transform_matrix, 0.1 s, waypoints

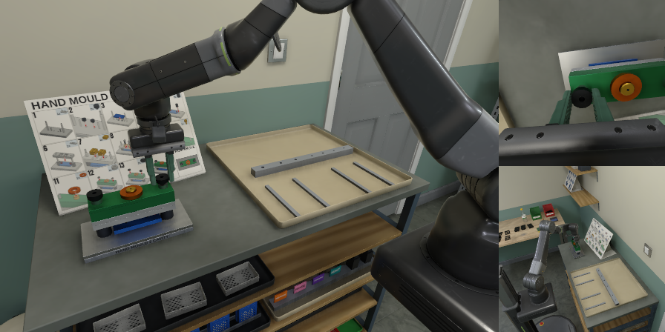R 513 470 133, 1 0 -100, 2 100 0, 30. Base. Camera -113 575 499, 77 -42 -48, -46 -89 3
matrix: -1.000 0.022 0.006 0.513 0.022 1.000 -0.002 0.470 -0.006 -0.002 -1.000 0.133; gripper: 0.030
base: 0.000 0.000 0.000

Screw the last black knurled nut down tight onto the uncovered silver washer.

matrix: -0.743 0.669 0.009 0.514 0.669 0.743 0.001 0.469 -0.007 0.007 -1.000 0.133; gripper: 0.000
base: 0.000 -0.001 -0.001
